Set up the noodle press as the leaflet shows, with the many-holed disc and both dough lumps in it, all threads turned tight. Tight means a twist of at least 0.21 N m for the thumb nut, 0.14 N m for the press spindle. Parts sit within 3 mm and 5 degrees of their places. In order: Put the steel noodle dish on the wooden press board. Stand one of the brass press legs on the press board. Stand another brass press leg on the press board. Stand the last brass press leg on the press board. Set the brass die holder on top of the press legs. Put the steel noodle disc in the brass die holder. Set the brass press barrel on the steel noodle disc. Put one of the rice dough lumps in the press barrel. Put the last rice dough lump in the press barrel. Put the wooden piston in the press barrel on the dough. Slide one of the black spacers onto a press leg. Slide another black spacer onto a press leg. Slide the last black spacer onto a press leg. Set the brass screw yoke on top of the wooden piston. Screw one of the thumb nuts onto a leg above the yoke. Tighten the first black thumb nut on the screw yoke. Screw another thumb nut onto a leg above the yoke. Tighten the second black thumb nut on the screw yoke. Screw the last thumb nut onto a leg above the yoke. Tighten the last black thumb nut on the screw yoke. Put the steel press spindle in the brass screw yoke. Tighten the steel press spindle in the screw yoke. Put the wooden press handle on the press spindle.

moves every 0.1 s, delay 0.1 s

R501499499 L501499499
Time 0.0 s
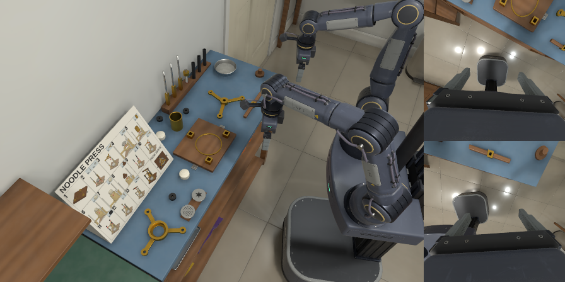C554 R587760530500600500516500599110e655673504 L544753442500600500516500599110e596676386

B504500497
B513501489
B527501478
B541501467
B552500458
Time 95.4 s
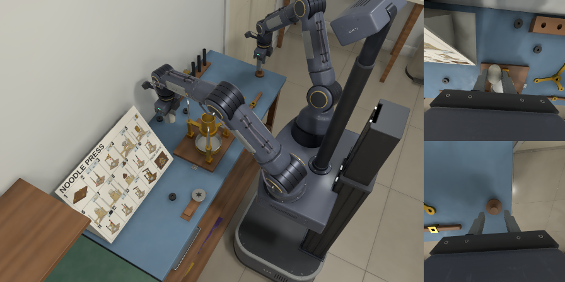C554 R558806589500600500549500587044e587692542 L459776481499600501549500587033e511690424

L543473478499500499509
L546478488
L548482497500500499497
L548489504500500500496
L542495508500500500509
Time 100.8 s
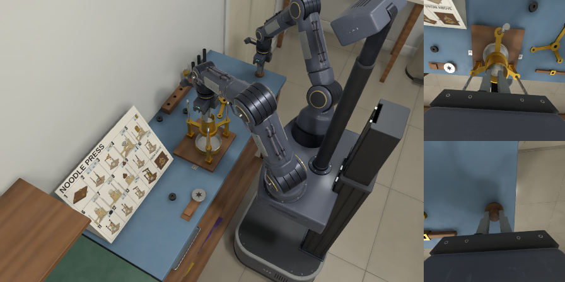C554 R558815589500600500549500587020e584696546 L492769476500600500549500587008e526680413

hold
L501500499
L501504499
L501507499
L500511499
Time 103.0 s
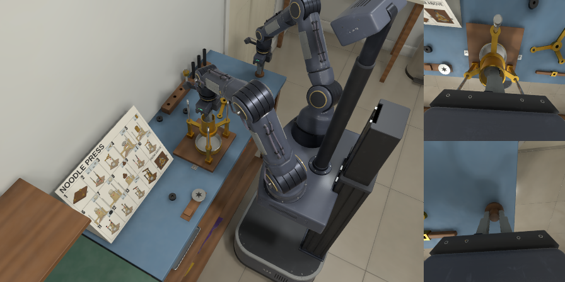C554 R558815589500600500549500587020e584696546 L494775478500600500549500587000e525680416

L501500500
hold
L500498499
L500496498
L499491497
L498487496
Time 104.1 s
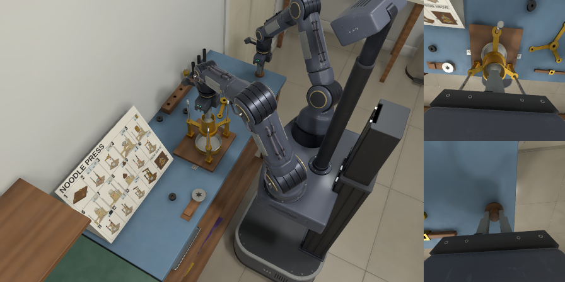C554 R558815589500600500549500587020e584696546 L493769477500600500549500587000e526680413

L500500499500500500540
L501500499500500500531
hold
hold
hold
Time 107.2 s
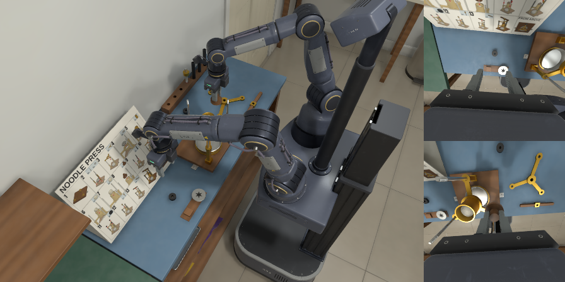C554 R500762493500600500549500587020e576680502 L457764415500600500549500587052e527680391

R483497458
R488501468
R493503480
R498502491
hold
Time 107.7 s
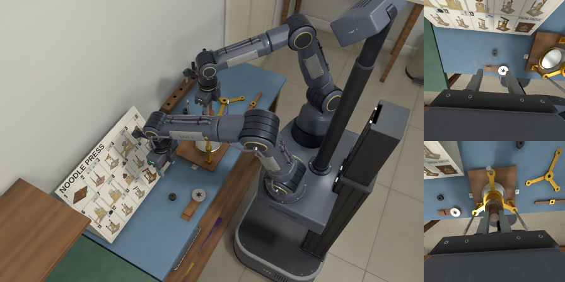C554 R493761477500600500549500587020e568683493 L457765415500600500549500587052e527680391

hold
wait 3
R502499502 L502499501
L502499502
R502499502
hold
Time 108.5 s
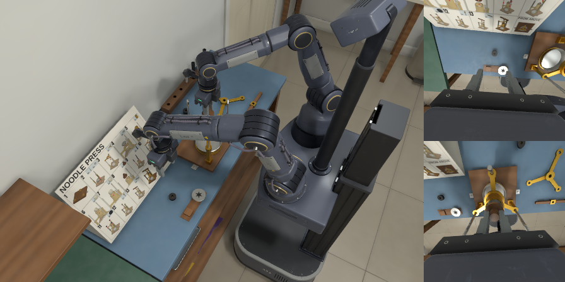C554 R493761477500600500549500587020e568683493 L457764416500600500549500587052e527680391

hold
R501503500
R501506500
R502510501
R502511501
R502509500
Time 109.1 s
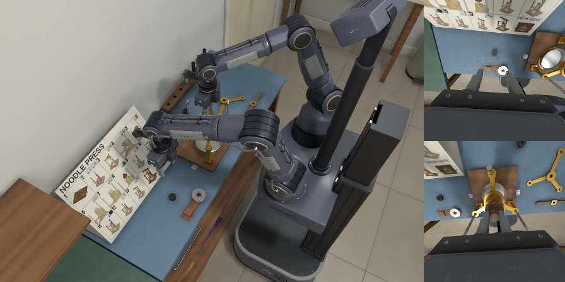C554 R493764477500600500549500587020e567683493 L457764416500600500549500587052e527680391

R501505500e498501495
R501502500
hold
hold
R502502501
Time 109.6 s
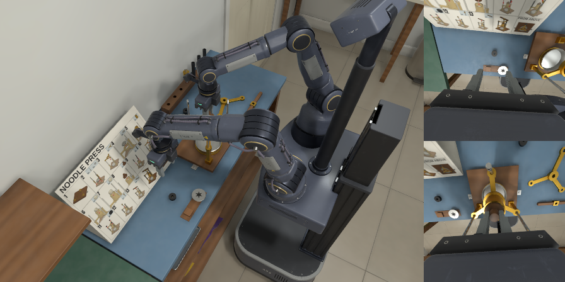C554 R493767477500600500549500587020e567684491 L457764416500600500549500587052e527680391

R502505501
R501507501
R501506500
R501503500
hold
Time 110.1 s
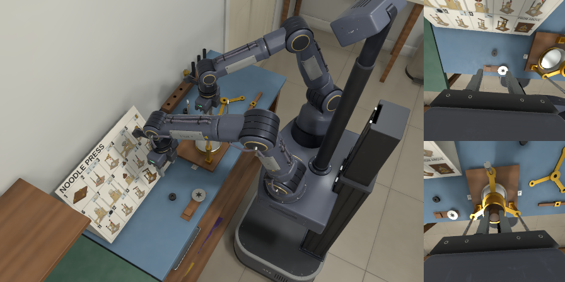C554 R493769477500600500549500587020e566684491 L457764416500600500549500587052e527680391

hold
R501500501500500500516
hold
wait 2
R502499500
hold
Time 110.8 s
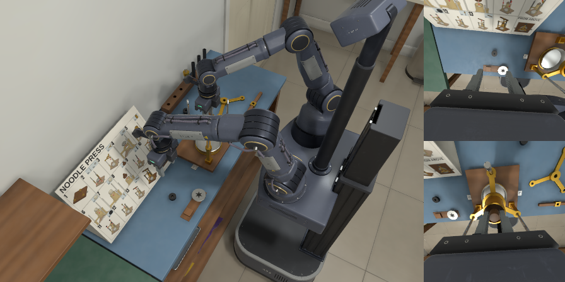C554 R493770477500600500549500587032e566684491 L457764416500600500549500587052e527680391

hold
hold
R501495501
R501488501
R501477504
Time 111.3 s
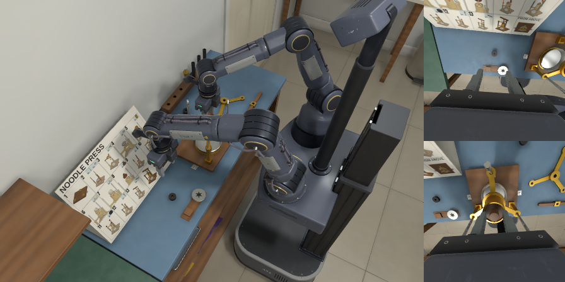C554 R493768477500600500549500587036e566684491 L457764416500600500549500587052e527680391

R500469508500501501500
R498467517501501502500
R497471528502502502500
R495484539502503503500
R493497548502504504508
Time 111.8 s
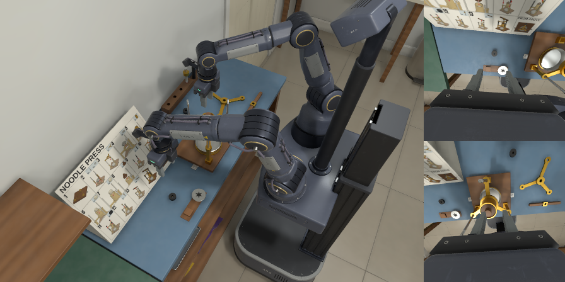C554 R492754486498600501551500586036e570682494 L457764416500600500549500587052e527680391

R493509554503504504500
R493514555503504505500
R492516555503504505500
R492516554503504505500
R493516554504504505500
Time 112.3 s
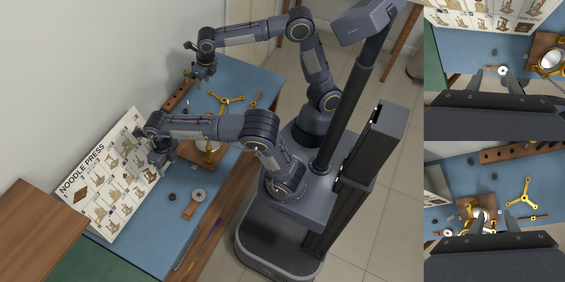C554 R487760513490599506557500583044e570683503 L457764416500600500549500587052e527680391

R493516555504504505500
R492515554503504504500
R492515554503504504500
R492516554504504505500
R493516555504504505500
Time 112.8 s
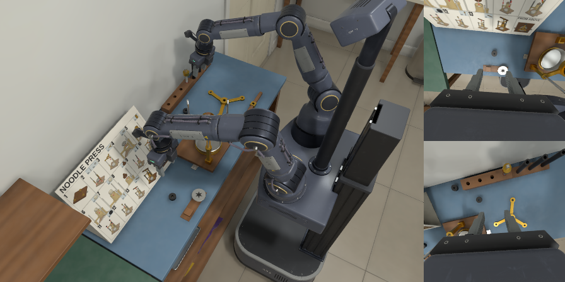C554 R483768541484598513562500578044e565687512 L457764416500600500549500587052e527680391

R493516554504504504500
R493516554504504504500
R493518551504504505500
R493522548503504505500
R494526538503503503500
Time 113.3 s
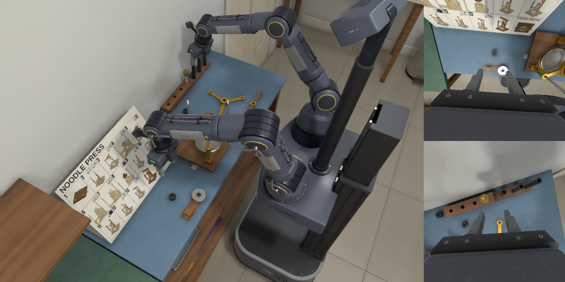C554 R479778569477595521568500573044e559695522 L457764416500600500549500587052e527680391

R496528527502502502500
R499523516
R501517508
R501508502501500501500
R501503500
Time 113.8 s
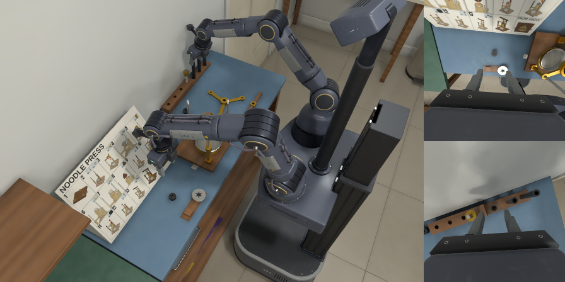C554 R477790580476594523570500572044e554703529 L457764416500600500549500587052e527680391

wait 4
R501499499
hold
R501499499
hold
hold
R500504501
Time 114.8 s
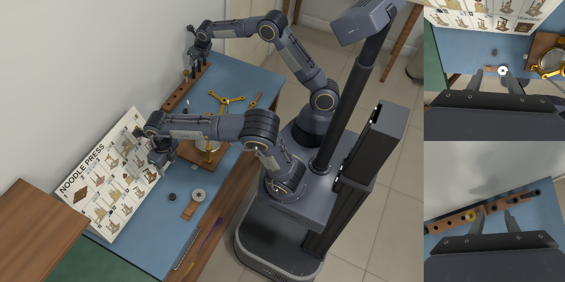C554 R477790579475594524570500572044e553703528 L457764416500600500549500587052e527680391

R498510502
R496518504
R494524506
R494526507
R495524506
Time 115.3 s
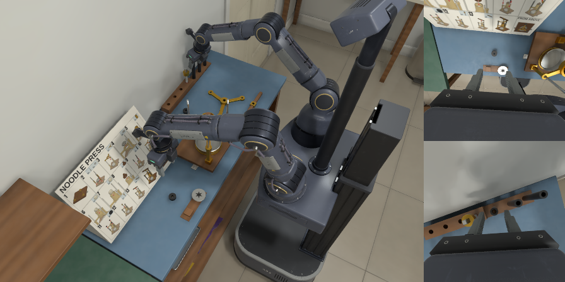C554 R475797581476594524570500572044e550707530 L457764416500600500549500587052e527680391

R497515503
R499508502
R500502501
hold
hold
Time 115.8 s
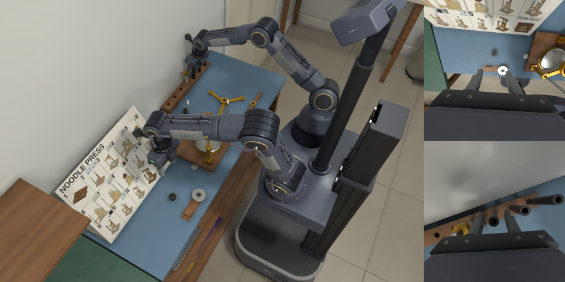C554 R474804583475594524570500572044e547713532 L457764416500600500549500587052e528680391

R501499499500500500460
R501499500500500500460
R501499500500500500460
hold
R501499499500500501468
hold
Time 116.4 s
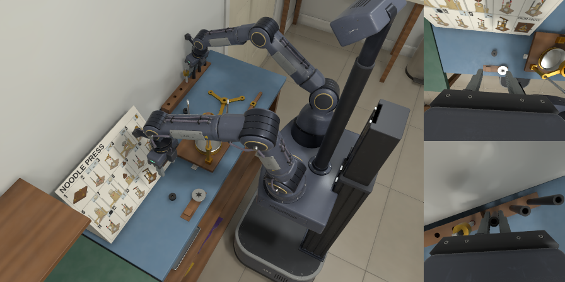C554 R473804583476594524570500572017e547713532 L457764416500600500549500587052e527680391

hold
R501494500
R501488500
R501479500
R501474500
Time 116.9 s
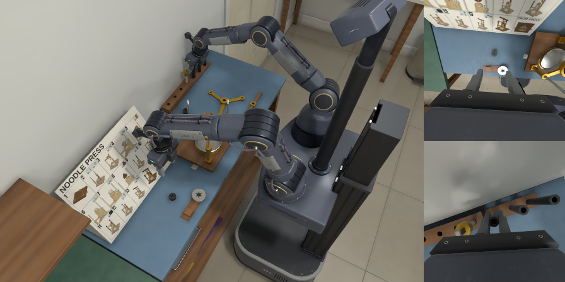C554 R473801583475594524570500572017e548712532 L457764416500600500549500587052e528680391

R501476500
R501484500
R501491500
hold
hold
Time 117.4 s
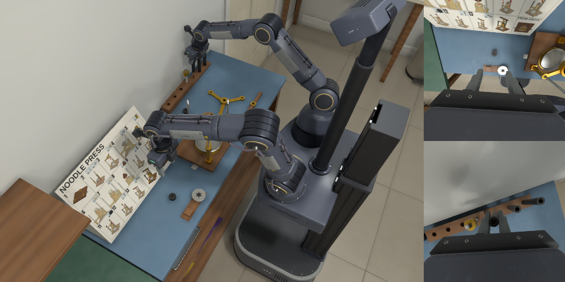C554 R473793583475594524570500572017e550708531 L457764416500600500549500587052e528680391

hold
R501494496
R502487492
R504476484500499500500
R505469476
R506466467500498499500
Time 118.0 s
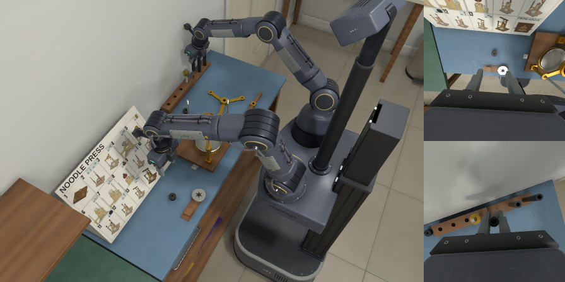C554 R474786578475594524569500572017e552704529 L457764416500600500549500587052e528680391

R507468459500498499500
R508472452500497500500
R509477448500497500500
R509480448500497500500
R509481447499497500500
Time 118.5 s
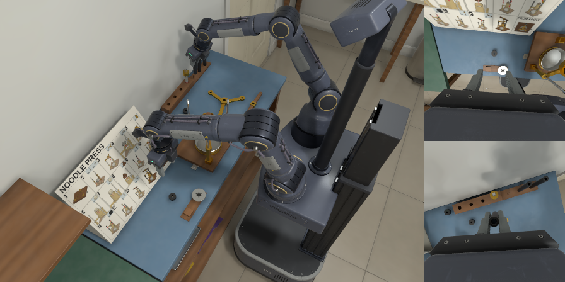C554 R477772555474594523566500575017e561691517 L457764416500600500549500587052e527680391

R509481447499497499500
R509480446500497499500
R509480447500497500500
R510481447500496500500e516489477
R510481448
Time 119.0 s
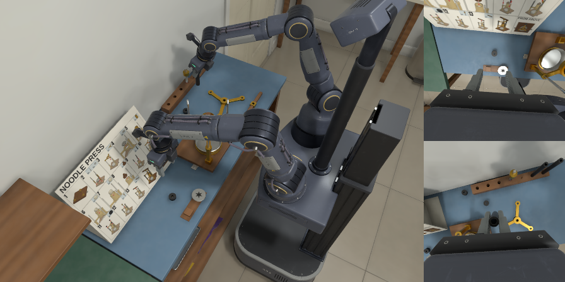C554 R481762528473594521562500579017e570683505 L457764416500600500549500587052e527680391

R509480446500497500500
R509480446499497500500
R509481447499496500500
R509481448500497500500
R509480446500497500500
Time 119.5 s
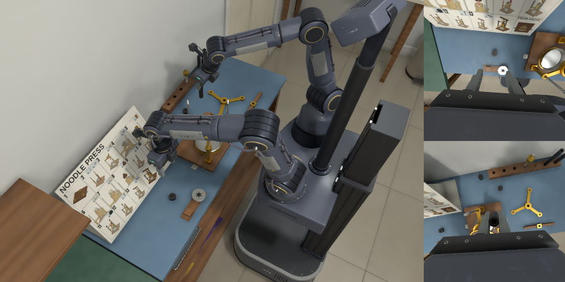C554 R485753500472594519557500582017e578679495 L457764416500600500549500587052e527680391

R509480446500497500500
R509481447499497500500
R510481448499497500500
R510481448500497500500
R509484451500497500500
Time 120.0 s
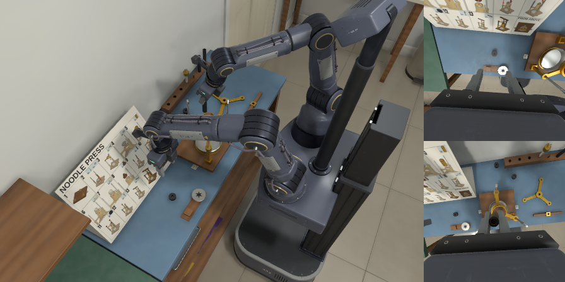C554 R489743473471594518552500585017e581678486 L457764416500600500549500587052e527680391

R507487457500497500500
R505492470
R504496481500498500500
R503499491
R502499497
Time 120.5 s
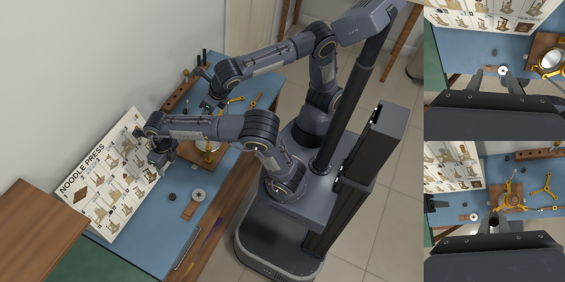C554 R492738455470594517549500587017e581679478 L457764416500600500549500587052e527680391

hold
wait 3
R502499502
hold
hold
hold
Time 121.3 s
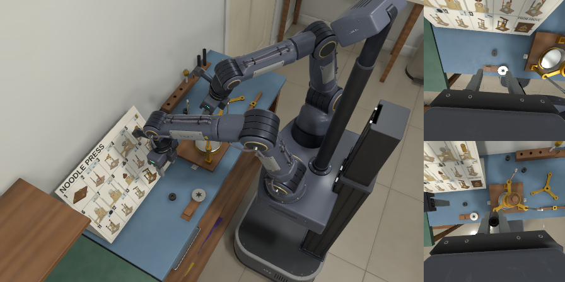C554 R492738455470594517549500587017e581679478 L457764416500600500549500587052e527680391

R502502500
R502505500
R502508500
R502511500
R502511500
R502509500
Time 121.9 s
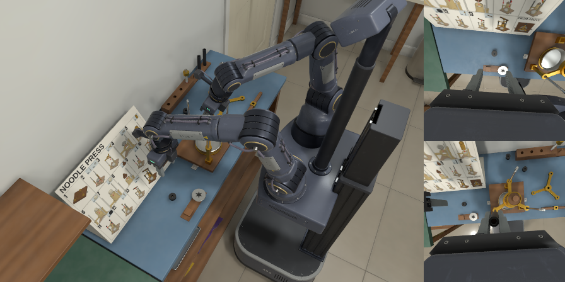C554 R492742455470594517549500587017e581679478 L457764416500600500549500587052e527680391

R502506500
R502503501
R502501501
hold
hold
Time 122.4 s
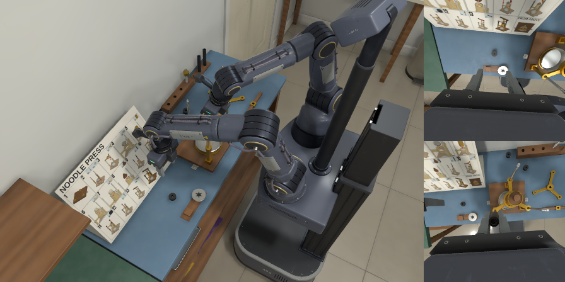C554 R492745455470594517549500587017e581679477 L457764416500600500549500587052e527680391

R501507500
R501516500
R502529501
R502538501499500500500
R502544501
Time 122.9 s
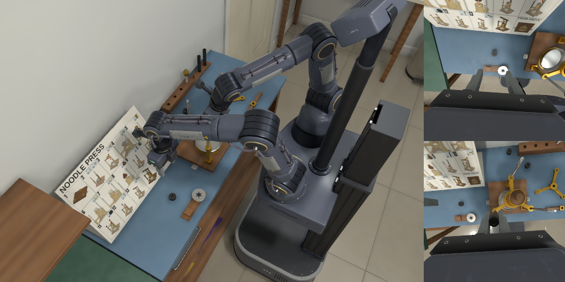C554 R492754455470594517549500587017e580680477 L457764416500600500549500587052e527680391

R501543500
R502540500
R502532500
R502520501
R501510501
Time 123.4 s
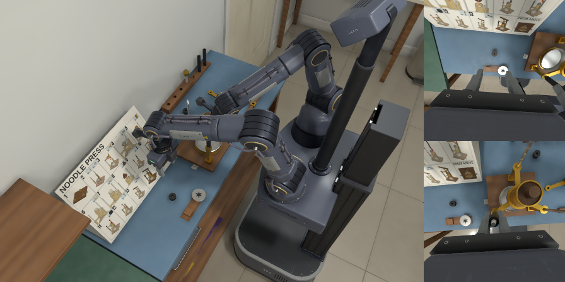C554 R492774455470594516549500587017e574683472 L457765416500600500549500587052e527680391

hold
hold
hold
R502501500500500500524
hold
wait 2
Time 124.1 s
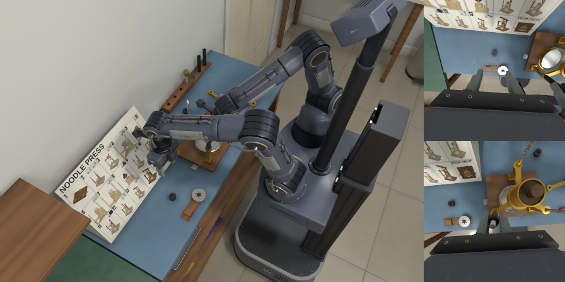C554 R492775455470594517549500587028e574683472 L457765416500600500549500587052e527680391

hold
hold
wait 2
R502494500
R504488499
R507478497
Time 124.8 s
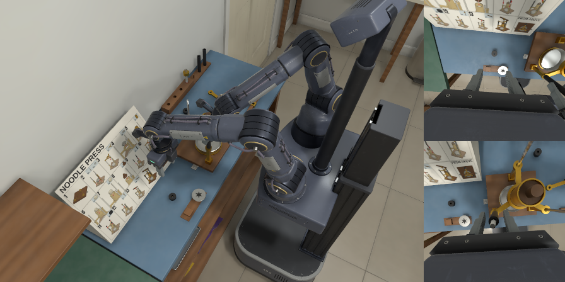C554 R492774455470594516549500587041e574683472 L457764416500600500549500587052e527680391

R509470497
R508459499
R507453503
R503452511500501500500
R501457520
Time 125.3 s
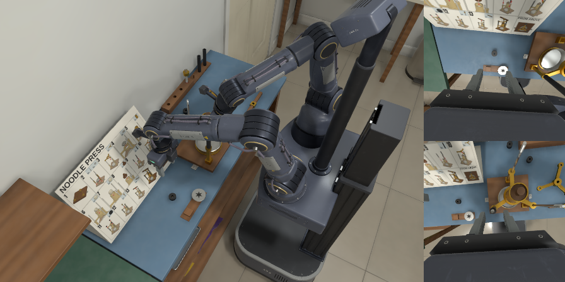C554 R496755455470594516549501587041e581679477 L457764416500600500549500587052e527680391

R498470533500502500500
R497486542500503500500
R496501552501503500500e503497517
R497511554500503500504e501498516
R497516555500503500500
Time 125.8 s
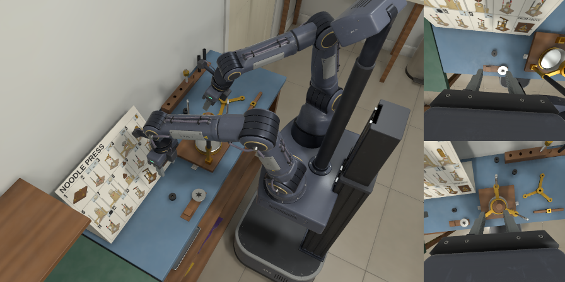C554 R494746475471594518552500585041e585677486 L457764416500600500549500587052e527680391

R497517556500503500500
R496517556500503500500
R496517557500503500500
R496516556501503500500
R497516556501503501500
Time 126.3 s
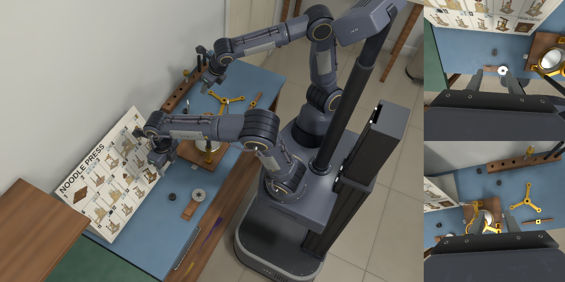C554 R491756507473594519557500582045e582677497 L457764416500600500549500587052e527680391

R497516556500503501500
R496516557500504500500
R495516557500504500500
R496517556500503500500
R497516556500503501500
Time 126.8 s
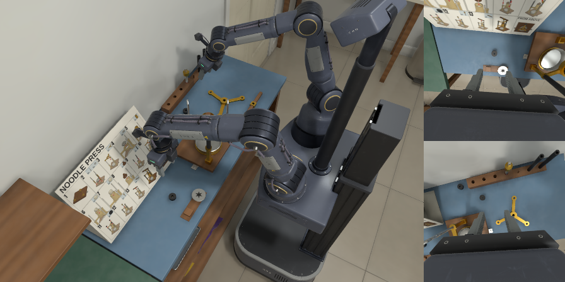C554 R489764533474594521562500579045e577680505 L457764416500600500549500587052e527680391

R496516556501503501500
R496516554501503500500
R496516556500503500500
R496516555500503500500
R496517556500503501500
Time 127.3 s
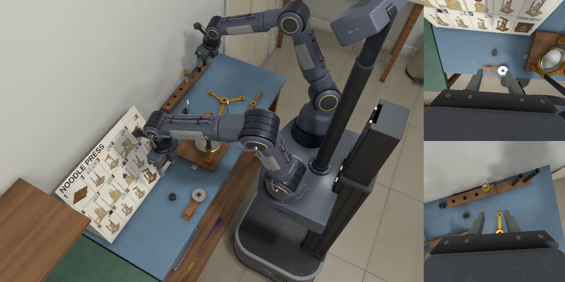C554 R486774565475594522566500575045e566689519 L457764416500600500549500587052e527680391

R496518553501503501500
R497520553501503500500
R497523543500502500500
R498525534500502501500
R499522520
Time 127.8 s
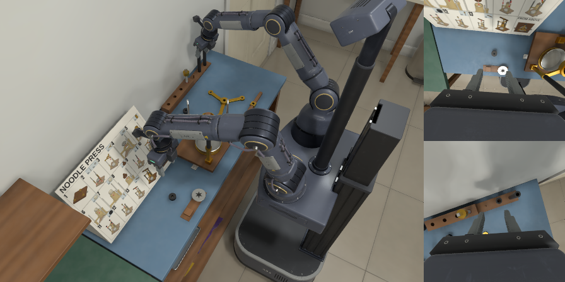C554 R484784587476594523569500572045e559699530 L457764416500600500549500587052e527680391

R499516510
R500508503
hold
R501499500
hold
R501500500
